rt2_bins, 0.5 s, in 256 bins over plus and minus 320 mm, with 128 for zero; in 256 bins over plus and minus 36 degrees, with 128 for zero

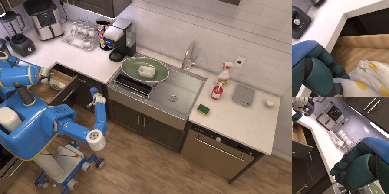R 419 -196 1121, 25 34 -91, 54 73 42, 0, tips 10 44 120, 23 46 124, 3 52 126. L 454 414 917, 0 0 -100, -52 -85 0, 0, tips -2 -29 122, 20 -38 121, 3 -50 127. Base. Camera -277 -1059 2468, 53 30 -79, 52 -85 3

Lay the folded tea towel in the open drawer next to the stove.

0 128 128 128 128 128 128 255 128 128 128 128 128 128 128 128 128 105 126 108 127 128 112 255 128 128 128 128 128 128 128 128 128 128 128 128
